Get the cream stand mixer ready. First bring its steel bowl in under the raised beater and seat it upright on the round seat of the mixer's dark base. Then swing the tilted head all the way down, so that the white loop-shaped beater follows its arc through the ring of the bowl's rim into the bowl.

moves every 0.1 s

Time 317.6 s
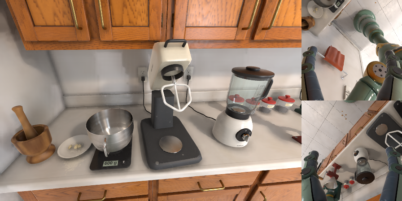C527 R549466293500600500423500564083t500451596i500549597e572435235 L473441311500600500577500436083t500550596i500451597e425421276

R500499498 L500499498t500499500i500501500
L498506499500498499500t500490500i500512500
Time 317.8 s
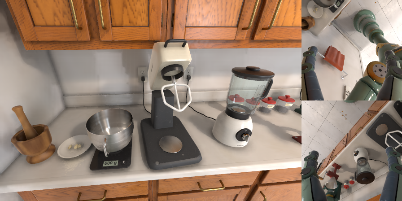C527 R549466293500600500423500564083t500451596i500549597e572435235 L472442311501600500577500436083t500549597i500452597e425421276

L496516502501494498500t500488500
L492529507501489497500t500489500i500511500
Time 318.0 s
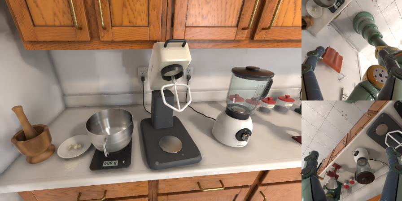C527 R549466293500600500423500564083t500450596i500549597e572435235 L472445312502600501579499439070t500541597i500460597e423423276

L488542510501484495500t500492499i500510499
L486550513501480494500t500494500i500510500e478524503
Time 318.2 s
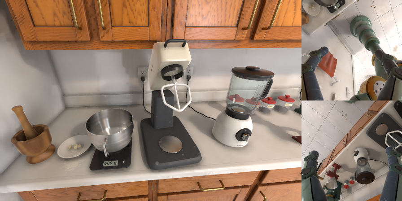C527 R549466293500600500423500564083t500450596i500549597e572435235 L468457316507600502588495453057t500535596i500467597e418428277

L485553514501479494500t500495500i500504500e480524501
L485554513502479494500t500495500i500504500e482523500
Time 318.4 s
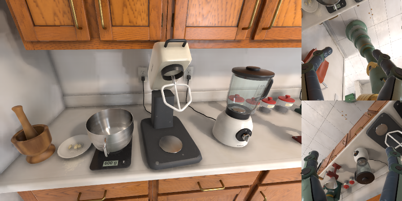C527 R549465293500600500423500564083t500450596i500549597e572435235 L465469319511599504594491468051t500532597i500470597e413433277

L486555513502479493500t500501500i500507499e485519498
R501500497 L486555513502479493500t500489499i500526494
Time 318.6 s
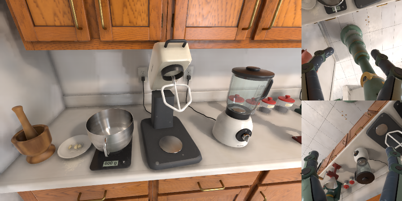C527 R549466293500600500423500564083t500450596i500549597e572435235 L462482323516599507598486483046t500531597i500474596e410438277

L486555513502479494500t500498500i500501500
L485555513501479494500t500499500i500496501
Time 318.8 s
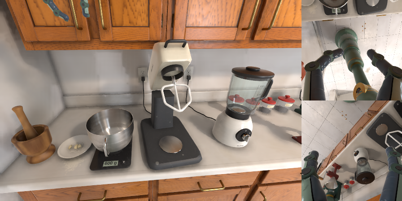C527 R549466293500600500423500564083t500450596i500549597e573435235 L459495327519598511598481499033t500526596i500482596e408441276

L485555514501479494500t500502500i500488502
L486556514502479494500
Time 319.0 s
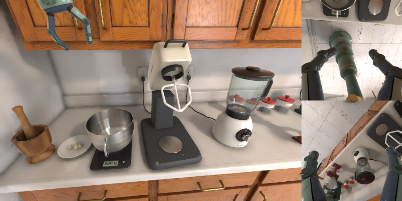C527 R549466293500600500423500564083t500450596i500549597e573435235 L456507330521597515596477515042t500528596i500475597e408443278

L486556513502479493500
L486555513502479493500
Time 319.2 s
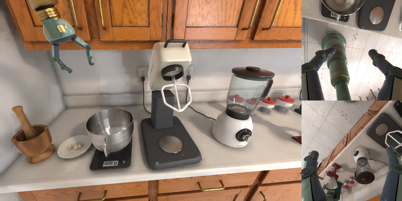C527 R549466293500600500423500564083t500450596i500549597e573435235 L453520334524595520591471530043t500527596i500473597e408445282

L486554513502479494500
L486555513501479494500
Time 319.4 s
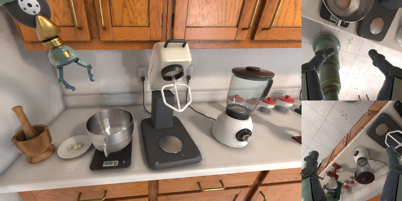C527 R549466293500600500423500564083t500450596i500549597e573435235 L449532337525594525584467544043t500527596i500473597e409450287

L486555512501479494500
L487555512502479494500
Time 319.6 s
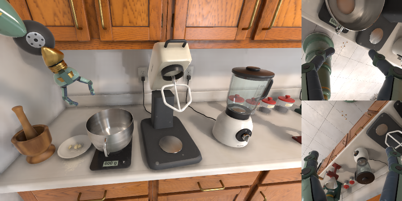C527 R549466293500600500423500564083t500450596i500549597e573435235 L446545340525592529574463556043t500527596i500473597e410457292

L487555512502479493500
L488552511502480494500
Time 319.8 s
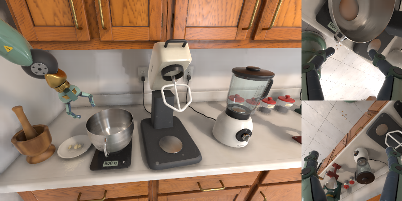C527 R549466293500600500423500564083t500450596i500549597e573435235 L443558343525591534562458566043t500527596i500473597e411465296

L490547510502481495500
L493540508502484495500
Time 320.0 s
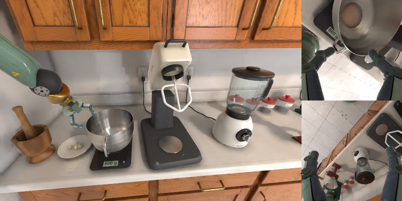C527 R549466293500600500423500564083t500450596i500549597e573435235 L441568346523589538551455574043t500527596i500473597e413474299

L495531505501488496500
L497520502501492498500
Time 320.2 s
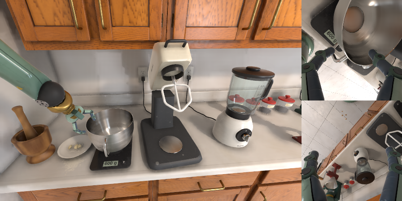C527 R549466293500600500423500564083t500450596i500549597e573435235 L440574347523589540544454577043t500527596i500473597e415480301

L498509499501496499500
hold
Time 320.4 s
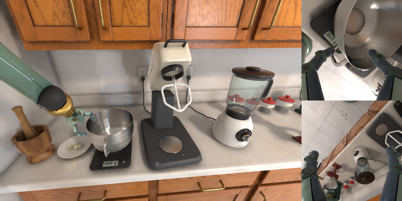C527 R549466293500600500423500564083t500450596i500549597e573435235 L440575347522588541542453578043t500527596i500473597e416483301

L500499497
hold
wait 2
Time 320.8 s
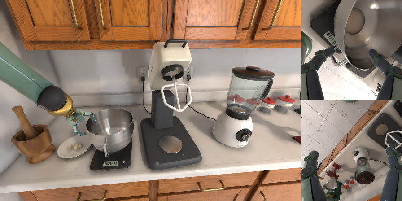C527 R549466293500600500423500564083t500450596i500549597e573435235 L440575347522588541542453578043t500527596i500473597e416483301

hold
L500498496
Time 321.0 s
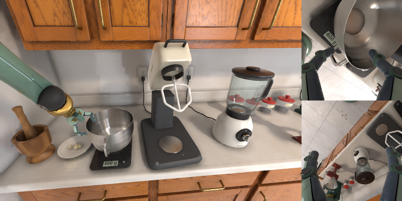C527 R549466293500600500423500564083t500450596i500549597e573435235 L440575347522588541542453578043t500527596i500473597e416483301

L500498495
hold
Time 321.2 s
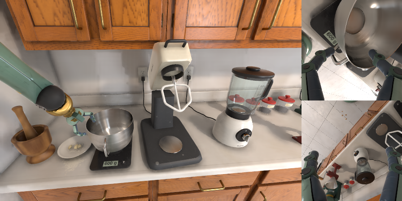C527 R549466293500600500423500564083t500450596i500549597e573435235 L440575347522588541542453578043t500527596i500473597e415482301

hold
L499509498t500495500i500505500
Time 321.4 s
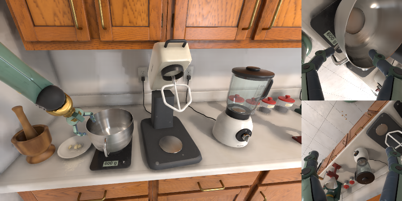C527 R549466293500600500423500564083t500450596i500549597e573435235 L440575347522588541542453578043t500527596i500473597e415482301

L499520499500499500500
L499527499t500495500i500505500
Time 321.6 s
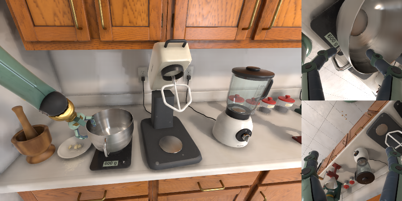C527 R549466293500600500423500564083t500450596i500549597e573435235 L440581347522588541541453578036t500523596i500477597e417486301

L499531498t500495500i500505500
L500526497t500495500i500505500
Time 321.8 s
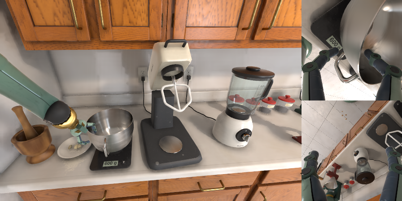C527 R549466293500600500423500564083t500450596i500549597e573435235 L440588347522588541541453578031t500520596i500479597e419494300

L500517497t500495500i500505500
L500508498t500495500i500505500
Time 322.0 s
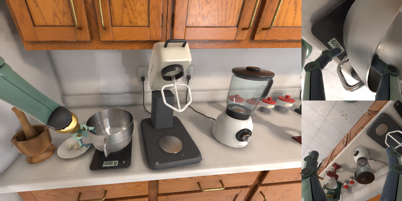C527 R549466293500600500423500564083t500450596i500549597e573435235 L440592347522588541541453578025t500517596i500482597e420498300

Lt500495500i500505500
Lt500495500i500505500
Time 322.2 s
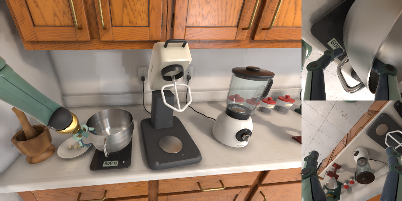C527 R549466293500600500423500564083t500450596i500549597e573435235 L440592347522588541541453578019t500514596i500485597e420498300

Lt500495500i500505500
Lt500495500i500505500
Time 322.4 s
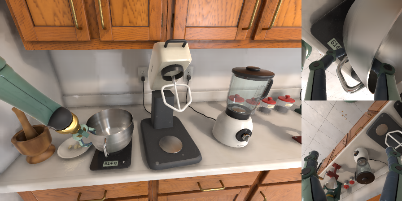C527 R549466293500600500423500564083t500450596i500549597e573435235 L440592348522588541541453578014t500512597i500487597e420498300

L500499497t500501500i500505500
Li500505500
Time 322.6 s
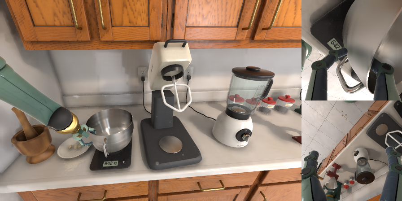C527 R549466293500600500423500564083t500450596i500549597e573435235 L440592347522588541541453578011t500513597i500490597e420498300

Li500505500
Li500505500
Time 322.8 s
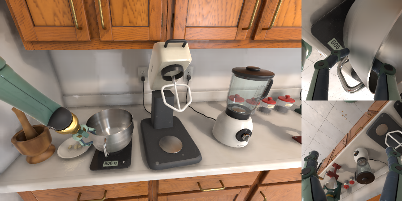C527 R549466293500600500423500564083t500450596i500549597e573435235 L440592347522588541541453578010t500514597i500493597e420498300

Li500506500
Lt500498499i500502499
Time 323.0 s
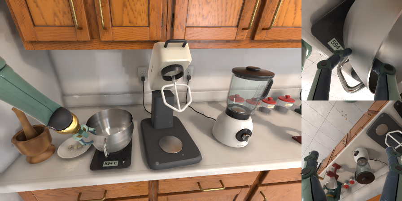C527 R549466293500600500423500564083t500450596i500549597e573435235 L440592347522588541541453578007t500514597i500496597e420498300

Lt500488496i500513493
Lt500478489i500526480
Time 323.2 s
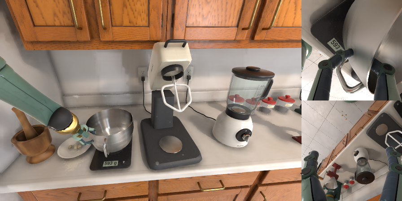C527 R549466293500600500423500564083t500450596i500549597e573435235 L440592347522588541541453578000t500510596i500499595e420498300

Lt500472480i500532465
L500498497t500472478i500532462
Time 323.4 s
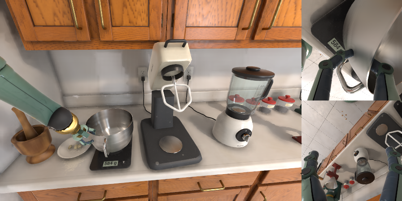C527 R549466293500600500423500564083t500450596i500549597e573435235 L440592347522589541541454578000t500509595i500499595e420498300

L501491497503500498500
L503482497506500497500t500473479
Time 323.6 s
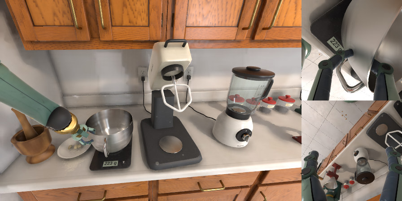C527 R549466293500600500423500564083t500450596i500549597e573435235 L440591347523588542541452578000t500509595i500499595e419498298

L509472497505500498500i500532463
L518467496503501499500e488481496
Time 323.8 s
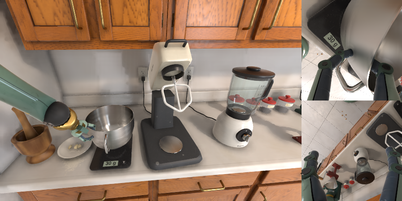C527 R549466293500600500423500564083t500450596i500549597e573435234 L443584346524586545541450576000t500509595i500498595e416495297

L531473491502504499500e493491497
L542483488502508499500e499504497
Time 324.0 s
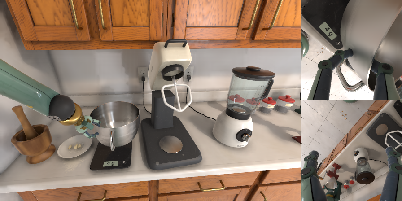C527 R550466293500600500423500564083t500450596i500549597e573435235 L451579344525587543544450575000t500509595i500498595e414492296

L548491489502510498500
L549496491502511498500
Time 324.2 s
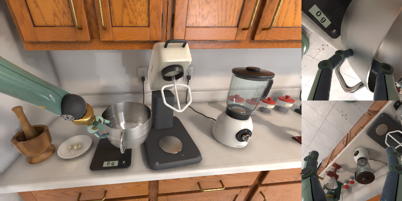C527 R550466293500600500423500564083t500450596i500549597e573435235 L462578342529586541549449571000t500509595i500498595e415494296

L549498497502511499500
L550498503502510499500
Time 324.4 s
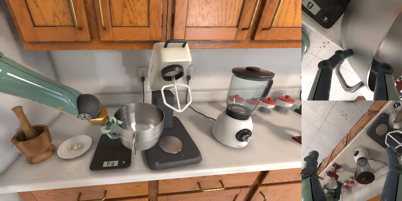C527 R549466293500600500423500564083t500450596i500549597e573435235 L472579342532586539555450566000t500509595i500498595e418499297

L550498509501510498500
L548498512501510498500
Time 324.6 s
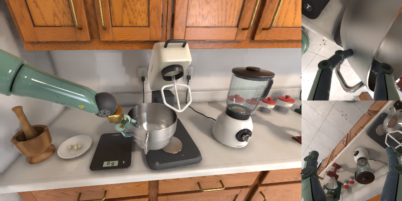C527 R549466293500600500423500564083t500450596i500549597e573435235 L484579345536586536560450562000t500509595i500498595e423504299

L546499512502510499500
L541501511502508499500
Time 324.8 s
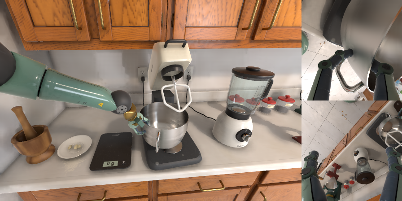C527 R549466293500600500423500564083t500450596i500549597e572435234 L494579347538586533564450558000t500509595i500498595e430509301

L529504507502505498500
L517506503
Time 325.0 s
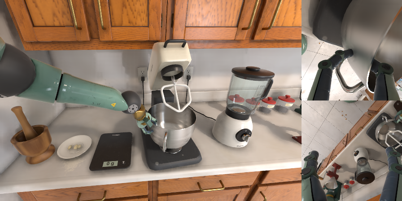C527 R549466293500600500423500564083t500450596i500549597e572435234 L499581349539586532566449556000t500509595i500498595e436512302

L507504500501501499500
hold
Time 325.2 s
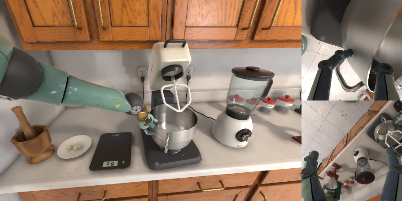C527 R549466293500600500423500564083t500450596i500549597e572435234 L500582349539587532567450555000t500509595i500498595e439513302

hold
L499497498502500498500
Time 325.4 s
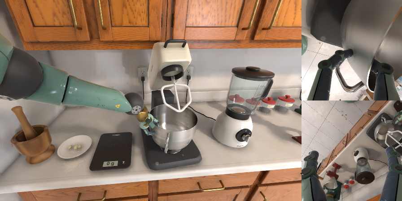C527 R549466293500600500423500564083t500450596i500549597e572435234 L500582349539586532567450555000t500509595i500498595e439514303

L500497498503500497500
hold
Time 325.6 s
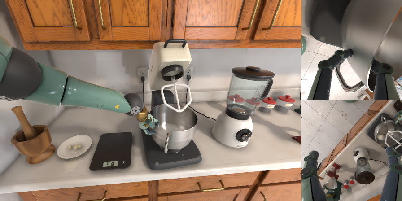C527 R549466293500600500423500564083t500450596i500549597e572435234 L500582349540586533566448555000t500509595i500498595e439514302

hold
hold
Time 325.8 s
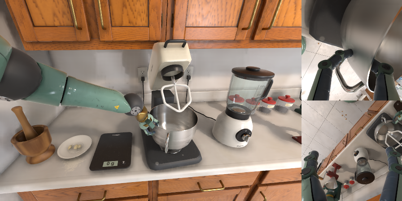C527 R549466293500600500423500564083t500450596i500549597e572435235 L500582349540586533566448555000t500509595i500498595e439514302

hold
L500497499
hold
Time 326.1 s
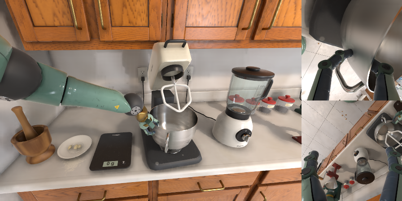C527 R549466293500600500423500564083t500450596i500549597e572435234 L500582350540586533566448555000t500509595i500498595e439514302

L500497499
hold
